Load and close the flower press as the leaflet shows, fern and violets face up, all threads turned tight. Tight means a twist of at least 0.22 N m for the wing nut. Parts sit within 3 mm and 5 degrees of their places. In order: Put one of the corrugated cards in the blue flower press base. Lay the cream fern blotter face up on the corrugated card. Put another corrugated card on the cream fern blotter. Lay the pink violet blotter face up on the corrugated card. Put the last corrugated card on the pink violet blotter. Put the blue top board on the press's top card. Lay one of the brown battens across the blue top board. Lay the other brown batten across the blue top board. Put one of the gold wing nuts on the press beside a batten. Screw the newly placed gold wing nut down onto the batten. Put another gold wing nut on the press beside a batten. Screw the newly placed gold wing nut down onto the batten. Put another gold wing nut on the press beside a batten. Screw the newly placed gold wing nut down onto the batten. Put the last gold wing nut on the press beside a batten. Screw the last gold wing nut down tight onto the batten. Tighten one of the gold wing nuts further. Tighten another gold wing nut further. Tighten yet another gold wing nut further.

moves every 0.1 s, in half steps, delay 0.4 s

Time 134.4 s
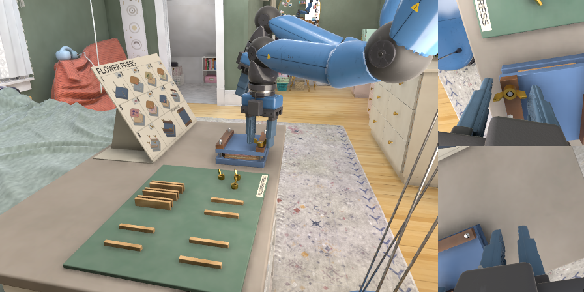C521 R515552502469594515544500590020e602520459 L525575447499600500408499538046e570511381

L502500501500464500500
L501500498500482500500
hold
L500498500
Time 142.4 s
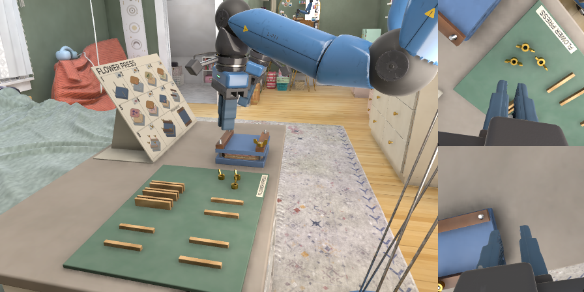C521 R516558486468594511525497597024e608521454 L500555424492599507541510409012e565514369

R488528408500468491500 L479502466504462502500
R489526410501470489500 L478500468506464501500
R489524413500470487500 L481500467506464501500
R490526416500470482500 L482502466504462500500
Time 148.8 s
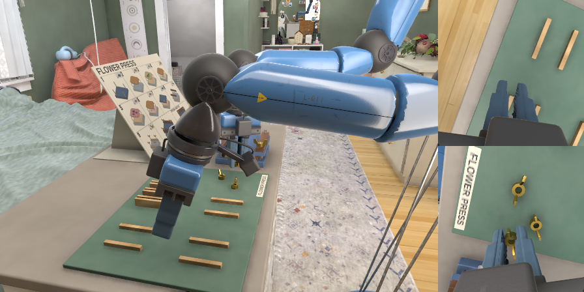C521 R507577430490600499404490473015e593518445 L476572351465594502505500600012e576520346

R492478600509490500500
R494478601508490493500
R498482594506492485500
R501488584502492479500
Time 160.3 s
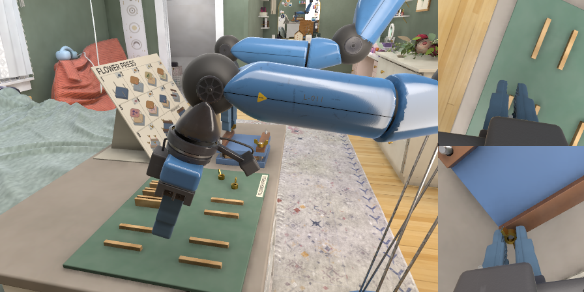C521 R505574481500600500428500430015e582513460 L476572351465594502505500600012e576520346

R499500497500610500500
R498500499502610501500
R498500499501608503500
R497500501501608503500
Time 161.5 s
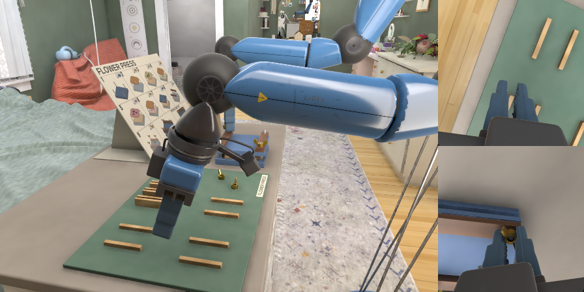C521 R505574481501600500513500599015e582513460 L476572351465594502505500600012e576520346

R501500503502610501500
R502500501500610500500
R502500501500608500500
R502500501502608501500
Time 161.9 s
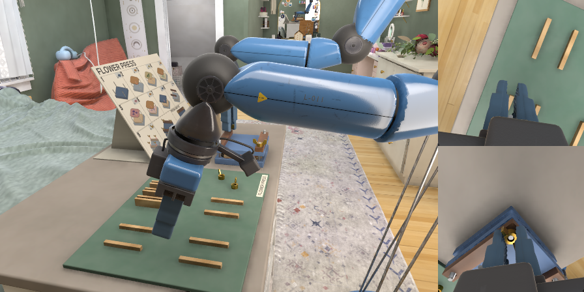C521 R505574481500600500582500557015e582513460 L476572351465594502505500600012e576520346

R502500501500608500500
R502500501500608500500
R501500498500608500500
R501500498500606500500
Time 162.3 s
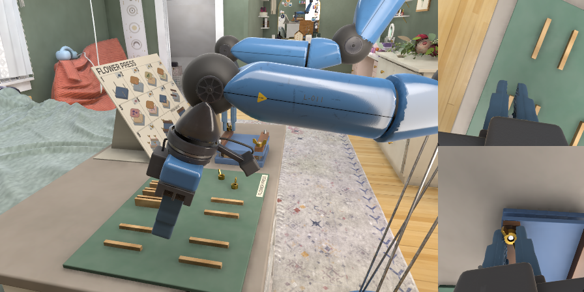C521 R505574481500600500597500477015e582513460 L476572351465594502505500600012e576520346

R501500498500594500500
R501500498500576500500
R502500496500556500500
R502498496500536500531
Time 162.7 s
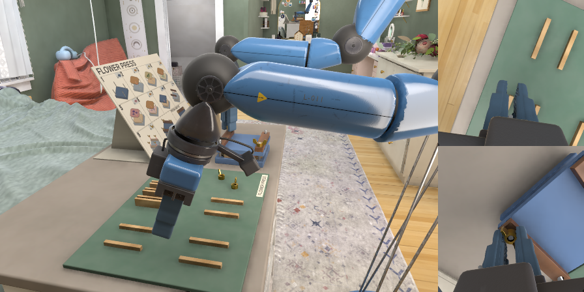C521 R505574481500600501549500413015e582513460 L476572351465594502505500600012e576520346

R501498498498518499500
hold
hold
hold
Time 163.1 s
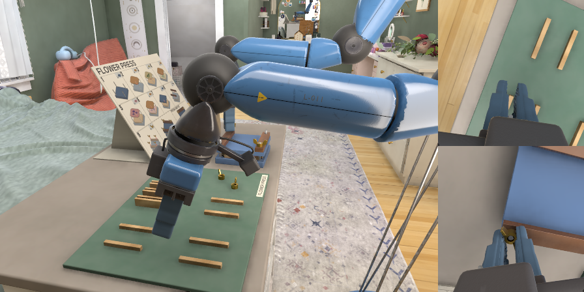C521 R505574481500600501507501400015e582513460 L476572351465594502505500600012e576520346

R500500500
R500500500500496500500
R500500500500472500500
R500500500500442500500
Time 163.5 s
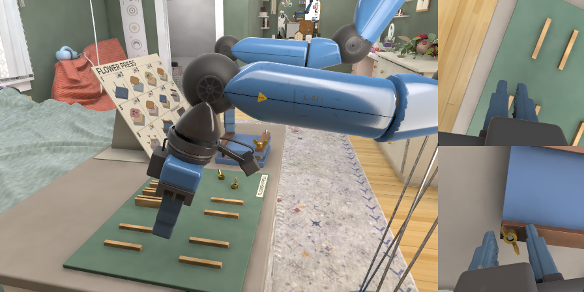C521 R505574481501600500504500400046e582513460 L476572351465594502505500600012e576520346

R501500498500416500500
R501498498500400500500
R500498500500394500500
R500500500500392500500
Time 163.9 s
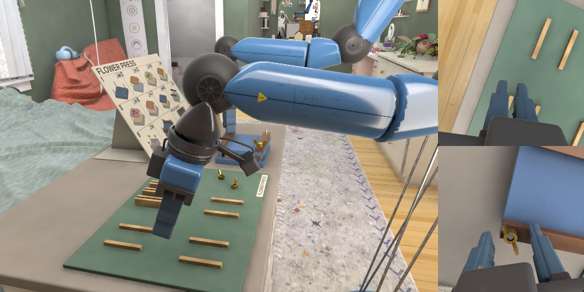C521 R505574481501600500527500404046e582513460 L476572351465594502505500600012e576520346

R502500501498392499500
R502500501498392499500
R500500500500392500500
R500500500500392500500
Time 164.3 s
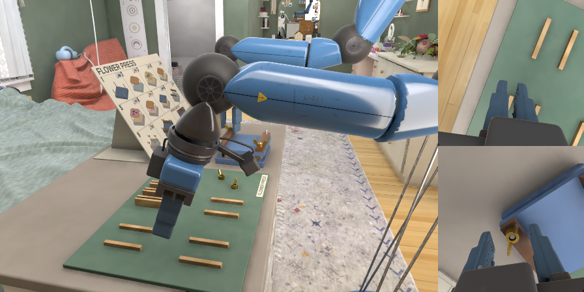C521 R505574481500600501588500452046e582513460 L476572351465594502505500600012e576520346

R500498500500392500500
R500498500500392500500
R500500500500392500500
R500500500501392498500
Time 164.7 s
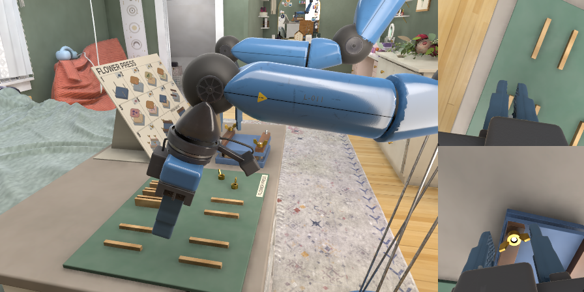C521 R505574481500600500594500533046e582513460 L476572351465594502505500600012e576520346

R500500500501392498500
R500500500498392499500
R500498500498392499500
R500498500500392500500
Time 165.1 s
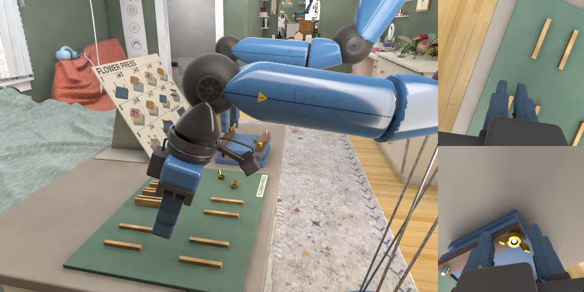C521 R505574481500600501539499592046e582513460 L476572351465594502505500600012e576520346

R500500500500392500500
R503500499500392500500
R500498500500392500500
R500500500500392500500
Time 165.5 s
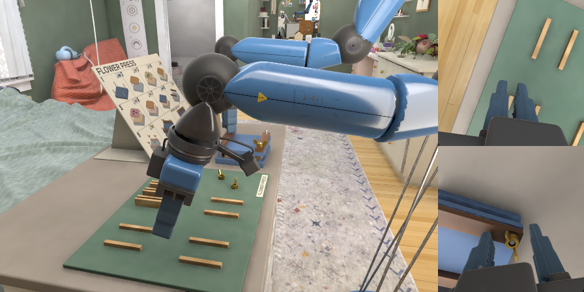C521 R505574481500600500458500591046e582513460 L476572351465594502505500600012e576520346

R500500500500392500500
R500500500500392500500
R500498500500392500500
R500498500500396500500
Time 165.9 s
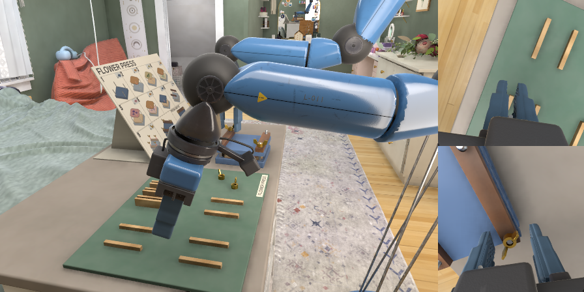C521 R505574481500600500404500529046e582513460 L476572351465594502505500600012e576520346

R500500500500408500500
R500500500500424500500
R500500500500444500500
R502500501500462500500
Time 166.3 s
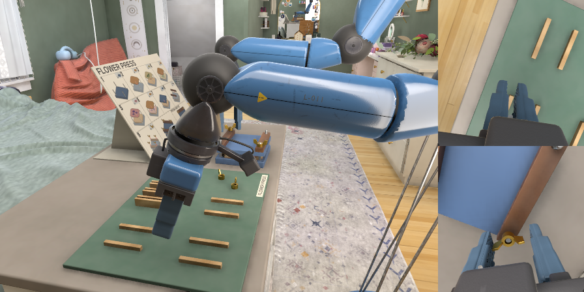C521 R505574481500600500413500450046e582513460 L476572351465594502505500600012e576520346

R503498499500482500500
hold
R500500500500500500500
R500500500500500500465
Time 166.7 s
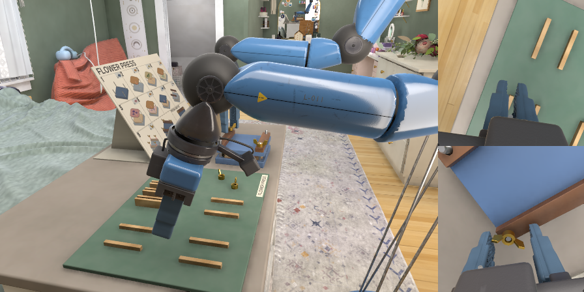C521 R505574481500600500444500417046e582513460 L476572351465594502505500600012e576520346

hold
hold
R500500500
hold
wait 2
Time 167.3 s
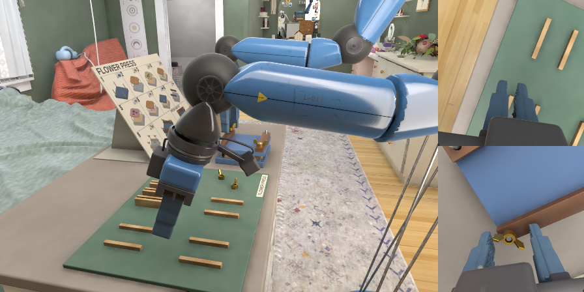C521 R505574481500600500446500416045e582513460 L476572351465594502505500600012e576520346

hold
hold
hold
R501500498500528500500
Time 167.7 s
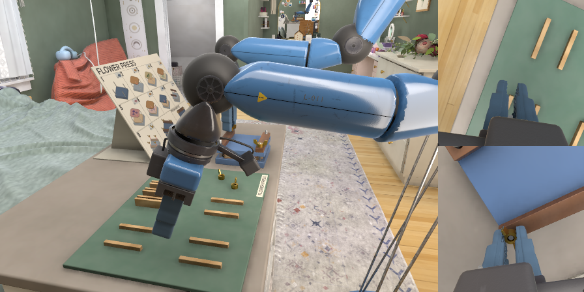C521 R505574481500600501446501416015e582513460 L476572351465594502505500600012e576520346

R501500498500560500500
R501500498500584500500
R501500498500602500500
R499500497499610502500
R498500499499610502500
R498500499500608500500
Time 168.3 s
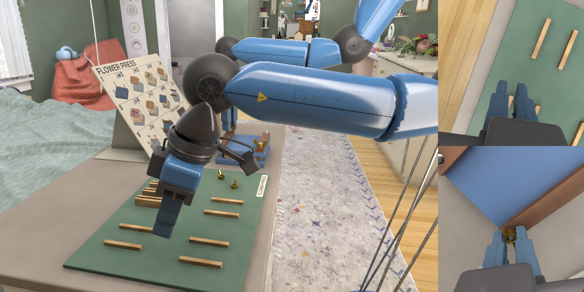C521 R505574481500600501418501443015e582513460 L476572351465594502505500600012e576520346

R498500499500608500500
R498500499502608501500
R497500501502608501500
R497500501502608501500
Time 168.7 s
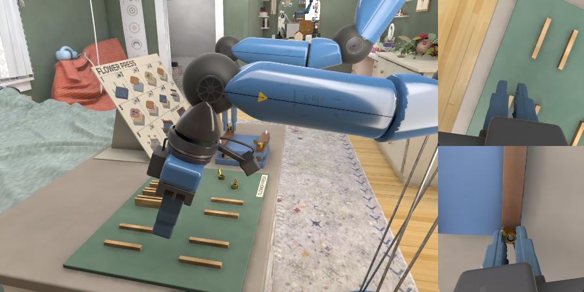C521 R505574481501600500403501523015e582513460 L476572351465594502505500600012e576520346

R499500502501610503500
R499500502501610503500
R498500504500608500500
R498500504500608500500
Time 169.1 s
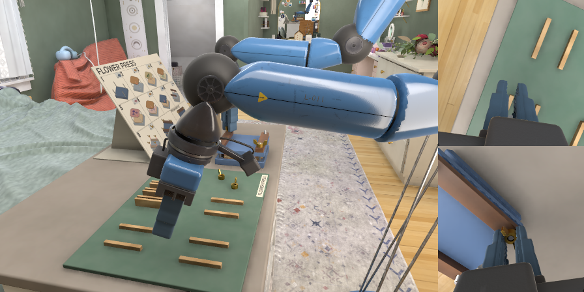C521 R505574481501600500452500588015e582513460 L476572351465594502505500600012e576520346

R499500502502610501500
R499500502502610501500
R501500503502608501500
R501500503500608500500
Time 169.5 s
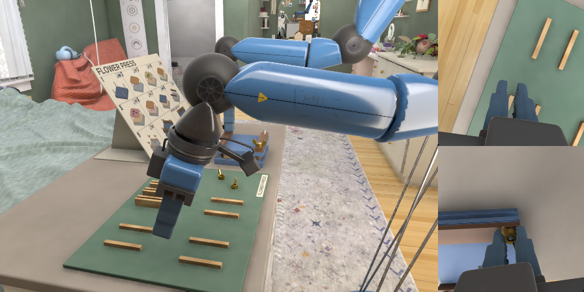C521 R505574481500600500532500595015e582513460 L476572351465594502505500600012e576520346

R502500501500608500500
R502500501500608500500
R502500501500608500500
R502500501500608500500
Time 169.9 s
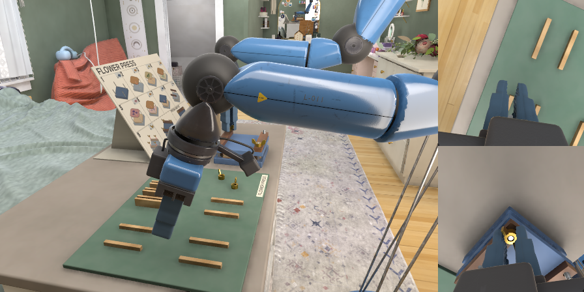C521 R505574481500600500592500539015e582513460 L476572351465594502505500600012e576520346

R503500499500608500500
R503500499501608498500
R501500498501606498500
R501500498500594500500
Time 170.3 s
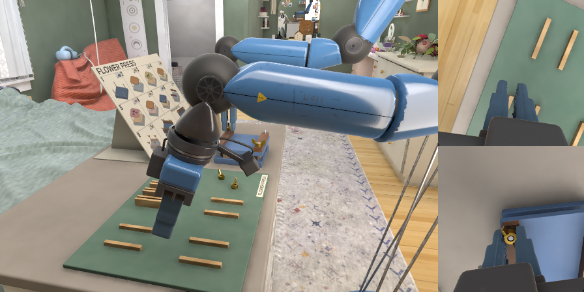C521 R505575481500600500591500458015e582513460 L476572351465594502505500600012e576520346

R501500498500578500500
R501500498500556500500
R502500496500536500531
R502500496500520500500
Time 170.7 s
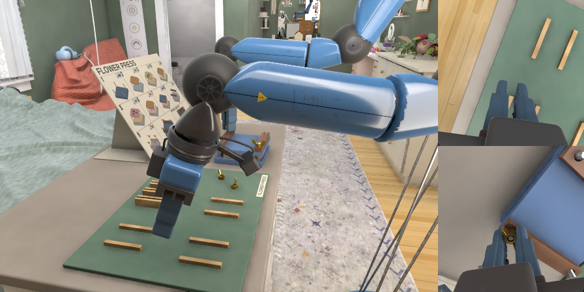C521 R505575481500600500535500406015e582513460 L476572351465594502505500600012e576520346

hold
hold
hold
hold
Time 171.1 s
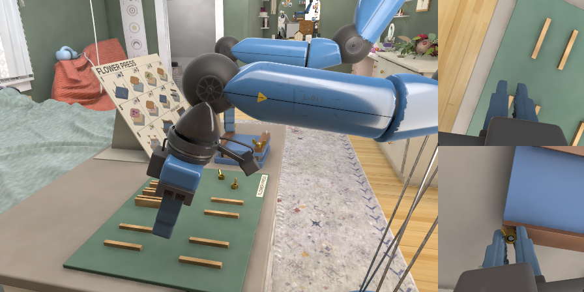C521 R505575481500600501504501400015e582513460 L476572351465594502505500600012e576520346

hold
hold
R499498502500494500500
R500498500500470500500
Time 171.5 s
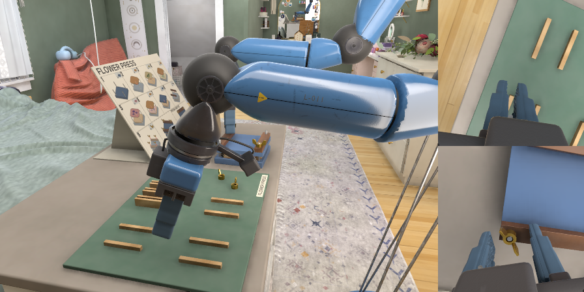C521 R505575481501600501504501400046e582513460 L476572351465594502505500600012e576520346

R500500500500442500500
R500500500500418500500
R500498500500400500500
R500500500498394499500
R500500500498392499500
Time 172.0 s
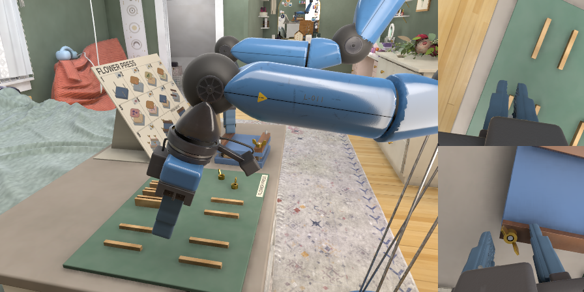C521 R505575481500600501520500402046e582513460 L476572351465594502505500600012e576520346

R500500500500392500500
R501500498500392500500
R501498498500392500500
R500498500500392500500
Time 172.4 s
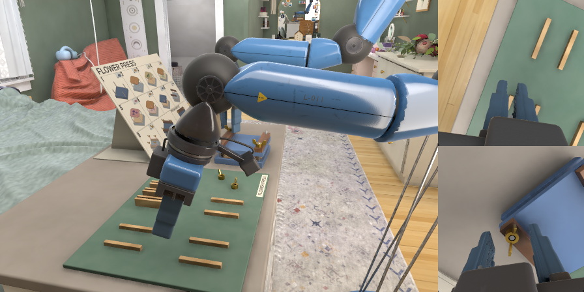C521 R505575481500600500582500443046e582513460 L476572351465594502505500600012e576520346

R502500501498392499500
R502500501498392499500
R500500500500392500500
R500500500500392500500
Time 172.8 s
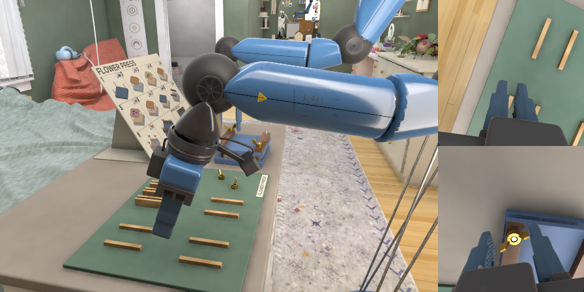C521 R505575481500600501597500522046e582513460 L476572351465594502505500600012e576520346

R500498500500392500500
R500498500500392500500
R500500500500392500500
R500500500500392500500
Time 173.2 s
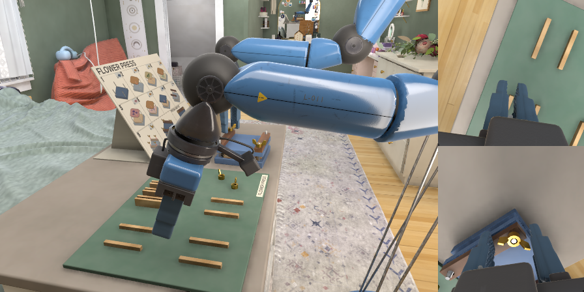C521 R505575481500600500549500587046e582513460 L476572351465594502505500600012e576520346

R500500500500392500500
R500500500500392500500
R500498500500392500500
R500498500500392500500
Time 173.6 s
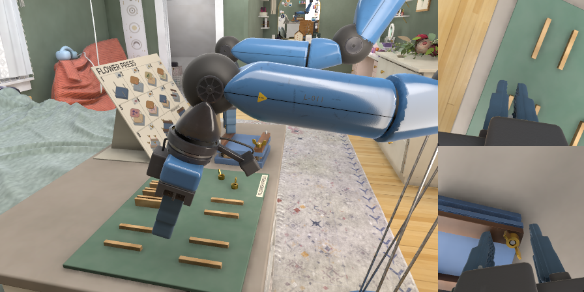C521 R505575481500600500468500595046e582513460 L476572351465594502505500600012e576520346

R500500500500392500500
R500500500500392500500
R500498500500392500500
R500498500500394500500
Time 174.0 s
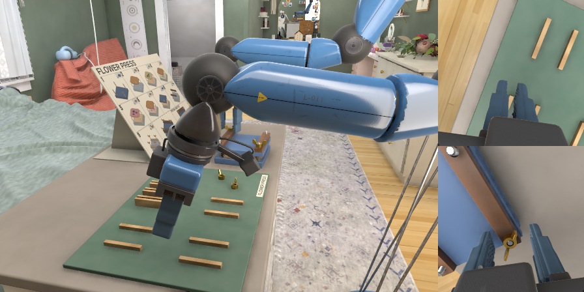C521 R505575481500600500408500540046e582513460 L476572351465594502505500600012e576520346

R500500500500408500500
R502500501500424500500
R502500501500444500500
R501500498500464500500
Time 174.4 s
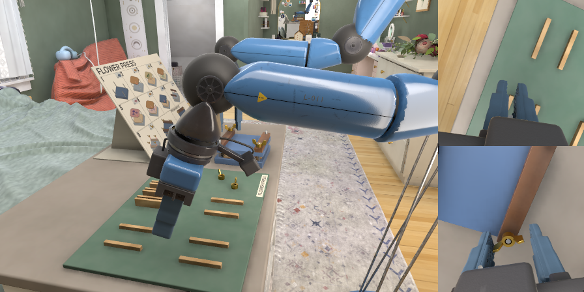C521 R505575481500600500409500459046e582513460 L476572351465594502505500600012e576520346

R501500498500482500500
hold
hold
R500498500500500500465
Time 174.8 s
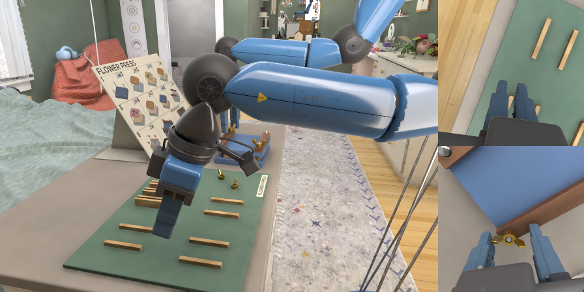C521 R505575481500600500442500419046e582513460 L476572351465594502505500600012e576520346

hold
hold
R500500500
hold
hold
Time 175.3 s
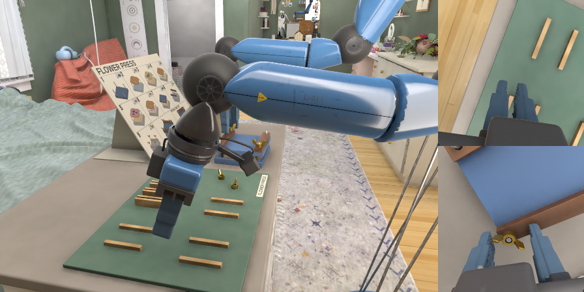C521 R505575481500600500446500416046e582513460 L476572351465594502505500600012e576520346

hold
hold
R501500498500528500500
R501500498500558500500
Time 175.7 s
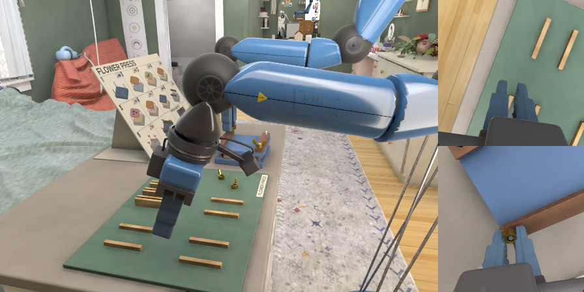C521 R505575481500600501446501416015e582513460 L476572351465594502505500600012e576520346

R501500498499580502500
R501500498499594502500
R499500497500600500500
R498500499500604500500
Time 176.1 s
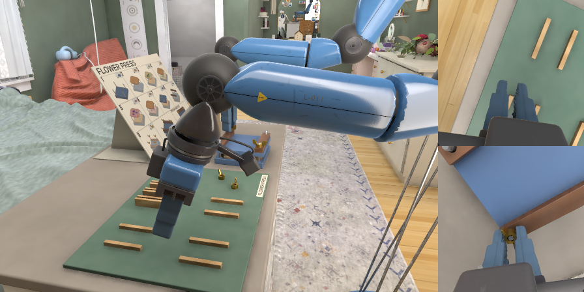C521 R505575481501600501429501429015e582513460 L476572351465594502505500600012e576520346

R498500499500604500500
R498500499502602501500 L500500500
R498500499502602501500
R499500502501602503500
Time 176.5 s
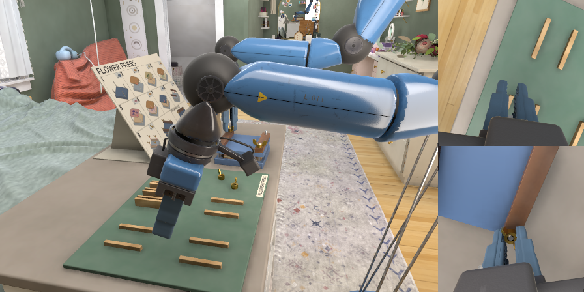C521 R505575481501600500400501497015e582513460 L476572351465594502505500600012e576520346

R499500502501602503500
R499500502502602501500
R497500501500602500500
R496500503502602501500
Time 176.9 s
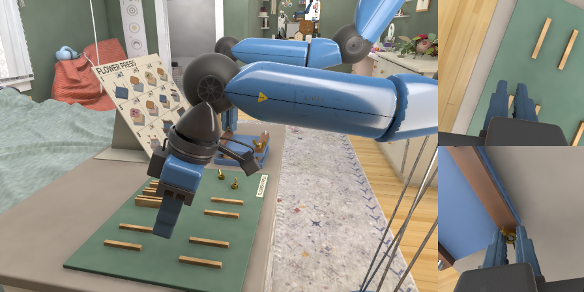C521 R505575481501600500427500568015e582513460 L476572351465594502505500600012e576520346

R498500504502602501500
R499500502502602501500
R501500503502602501500
R501500503502602501500
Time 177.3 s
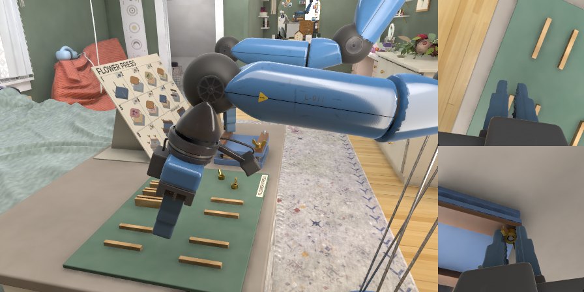C521 R505575481501600500497500600015e582513460 L476572351465594502505500600012e576520346

R501500503502602501500
R499500502500602500500
R500500500500602500500
R502500501502602501500
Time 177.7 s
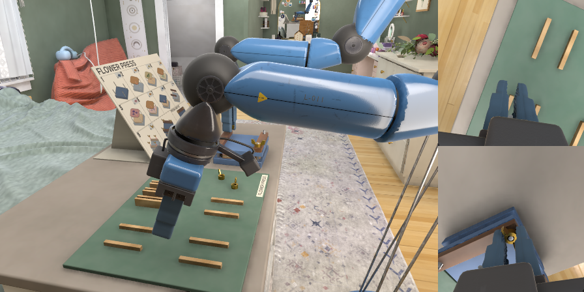C521 R505575481501600500568499573015e582513460 L476572351465594502505500600012e576520346

R502500501502602501500
R502500501500600500500
R502500501500602500500
R503500499500602500500
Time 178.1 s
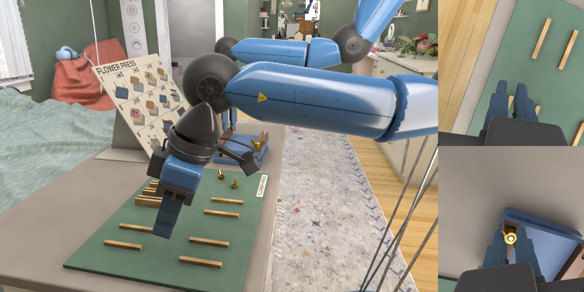C521 R505575481500600500600500503015e582513460 L476572351465594502505500600012e576520346

R503500499500602500500
R501500498500598500500
R501500498500586500500
R501500498500572500500
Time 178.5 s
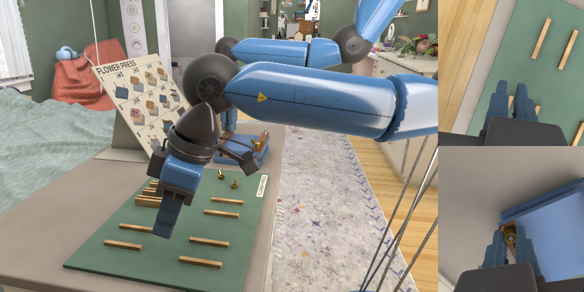C521 R505575481500600500573500432015e582513460 L476572351465594502505500600012e576520346

R501500498500554500500
R501500498500536500500
R502500496498518499500
hold
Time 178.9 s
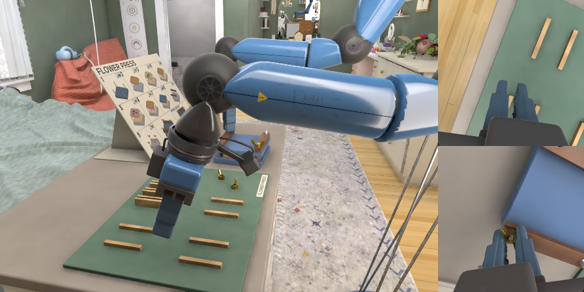C521 R505575481500600501515501401015e582513460 L476572351465594502505500600012e576520346

hold
R501500498499498502515
hold
hold
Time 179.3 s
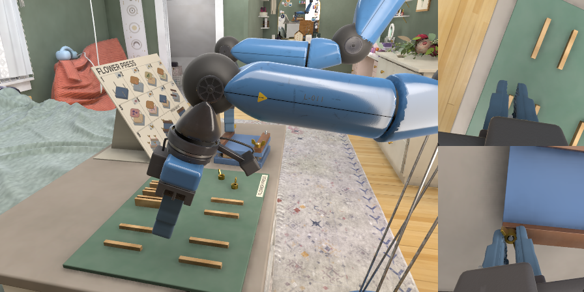C521 R505575481501600501498501400015e582513460 L476572351465594502505500600012e576520346

hold
hold
hold
R500498500
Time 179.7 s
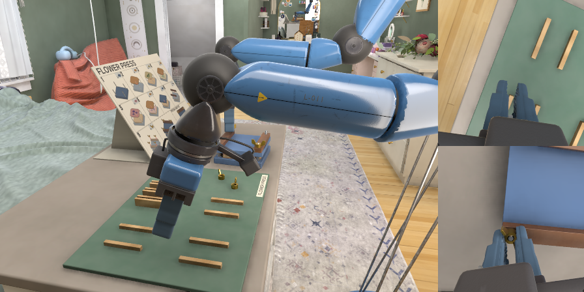C521 R505575481500600501498501400022e582513460 L476572351465594502505500600012e576520346

R500490500
R498480499
R498470495502496501500
R498464490502492505500
R497472480503484511500
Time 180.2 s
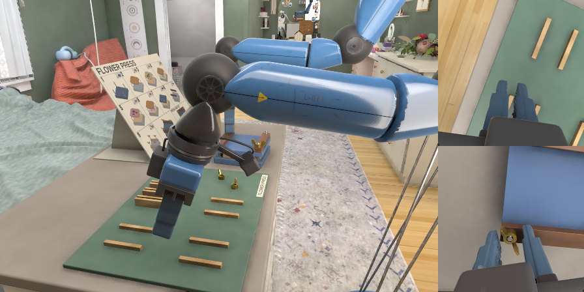C521 R505574481500600500499500400030e582513460 L476572351465594502505500600012e576520346

R494486469505476516500
R490494463506472519500
R490498459506470519500
R489500449507470517500
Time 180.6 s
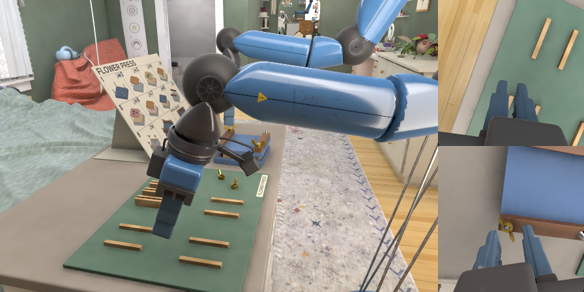C521 R505568479495600502506502400030e585514458 L476572351465594502505500600012e576520346

R489500435505468516500
R488502419503466511500
R489508406502468505500
R490512400501470498500
